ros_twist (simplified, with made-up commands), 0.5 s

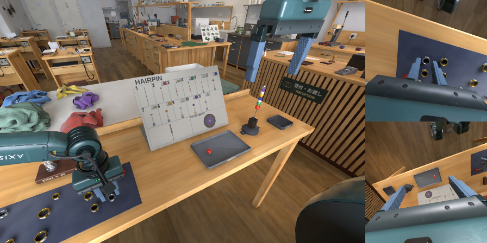R 348 -332 371, 0 0 -100, 0 100 0, 110. L 419 85 32, 1 0 -100, -15 99 0, 28. Base. Camera 111 -31 476, 76 -29 -59, -36 -93 0

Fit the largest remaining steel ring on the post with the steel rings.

right_twist: {linear: {x: 0.000, y: 0.000, z: 0.000}, angular: {x: 0.00, y: 0.00, z: 0.00}}
right_gripper: {position: 0.110}
left_twist: {linear: {x: 0.001, y: 0.003, z: -0.031}, angular: {x: 0.00, y: 0.00, z: 0.00}}
left_gripper: {position: 0.028}
cmd_vel: {linear: {x: 0.000, y: 0.000}, angular: {z: 0.000}}
